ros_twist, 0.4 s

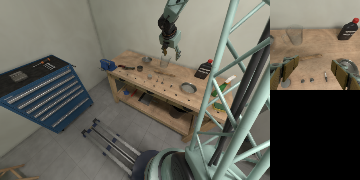R 802 -161 1198, 37 -43 -82, -75 -66 1, 104. Base. Camera 59 206 1584, 67 -4 -74, -6 -100 0

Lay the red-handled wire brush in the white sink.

twist: {linear: {x: 0.000, y: 0.000, z: 0.000}, angular: {x: 0.00, y: 0.00, z: 0.00}}
gripper: {position: 0.104}
cmd_vel: {linear: {x: 0.035, y: 0.051}, angular: {z: 0.137}}
